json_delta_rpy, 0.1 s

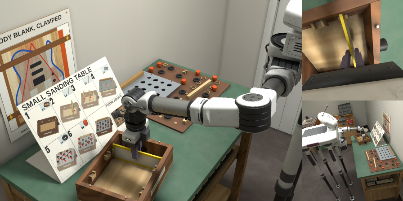R 573 412 918, 0 1 -100, 20 -98 -1, 15. Base. Camera 19 1117 1758, 47 -68 -57, -82 -57 0

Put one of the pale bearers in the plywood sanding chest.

{"arm": {"position": {"x": 0.0, "y": 0.1, "z": 3.2}, "grip": 0.18}}
